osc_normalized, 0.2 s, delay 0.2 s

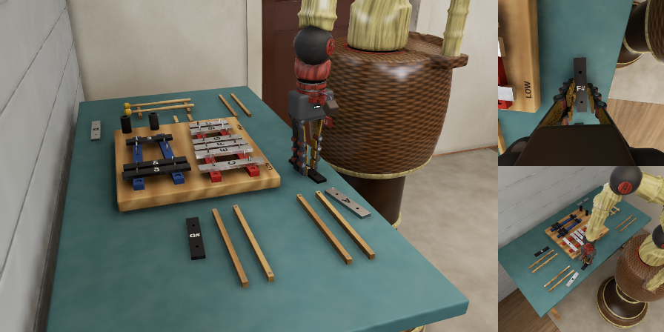R 375 147 22, 0 0 -100, -100 9 0, 25. Base. Camera 968 864 488, -46 -76 -46, -85 52 -1

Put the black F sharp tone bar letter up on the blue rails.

[0.006, -0.002, 0.064, -0.002, 0.003, 0.000, 0.77, 0.000, 0.000, 0.000]
